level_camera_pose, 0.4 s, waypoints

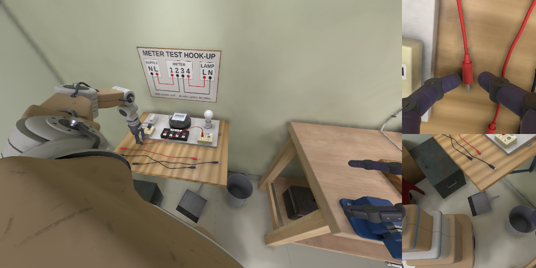R 296 247 111, -58 68 44, 71 16 69, 126, tips 0 -74 146, 0 74 147. L -356 607 539, -3 100 3, 6 3 -100, 17, tips 0 17 146, 0 -16 146. Base. Camera 647, 0 71 70, 100 0 0
R574562278442568544571516569126t500500500i500500500 L411652385497600503506503400017t500500500i500500500 B500500500

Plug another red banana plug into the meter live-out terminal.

L410658386496600500504500400017
